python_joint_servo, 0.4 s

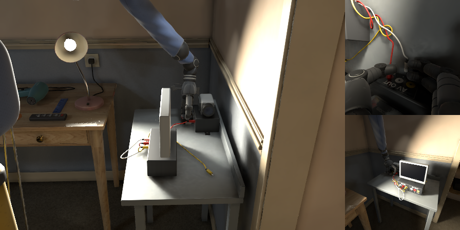R joints 142 95 115 49 -5 60 132, -132 -1035 31, -23 40 -89, 58 -68 -45, 22, tips 0 -23 160, 15 20 160, -15 21 160. Torso joints 880. Base. Camera -954 124 787, 55 -70 -46, -79 -62 0
arm.servo_j([2.480, 1.655, 2.015, 0.848, -0.089, 1.047, 2.310])
arm.gripper.move(0.022)
arm.move_thumb(0.000, -0.023, 0.160)
arm.move_index(0.015, 0.020, 0.160)
arm.move_middle(-0.015, 0.021, 0.160)
torso.move(0.880)
base.move(0.000, 0.000, 0.000)

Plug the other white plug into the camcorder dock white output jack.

arm.servo_j([2.465, 1.651, 2.023, 0.855, -0.074, 1.044, 2.321])
arm.gripper.move(0.024)
arm.move_thumb(0.000, -0.024, 0.158)
arm.move_index(0.015, 0.023, 0.160)
arm.move_middle(-0.015, 0.023, 0.160)
